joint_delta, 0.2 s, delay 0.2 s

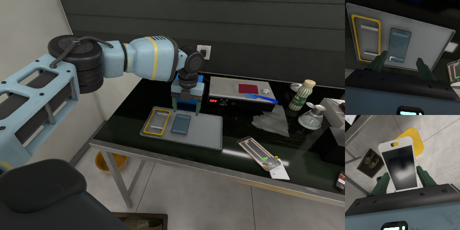R joints 123 60 -79 124 99 -100 65, 418 -265 195, 0 0 -100, -1 -100 0, 73. L joints 128 31 -110 63 103 -78 48, 648 275 92, 0 0 -100, 32 -95 0, 79. Torso joints 358. Base. Camera 201 46 507, 63 41 -66, 55 -84 0

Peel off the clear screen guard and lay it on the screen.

R502500501500502498500498 L471508473501498548500500 T499 B500500500
